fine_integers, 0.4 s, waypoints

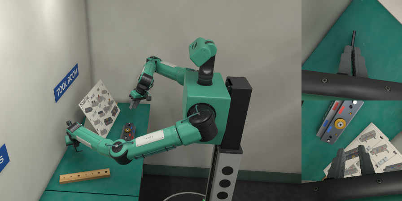R 449 -184 265, 38 -7 -92, 64 74 21, 24. L 793 -33 48, 23 -44 -87, -88 -48 1, 4. Base. Camera 247 1253 1071, 6 -88 -46, -100 -8 3
44920,-18381,26467,10046,25646,1083,2430,79251,-3312,4792,24072,-14243,6354,403,0,0,0

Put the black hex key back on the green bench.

44928,-18393,26426,10226,25583,1087,2429,79289,-3352,3136,24099,-14279,6361,0,19,-4,4
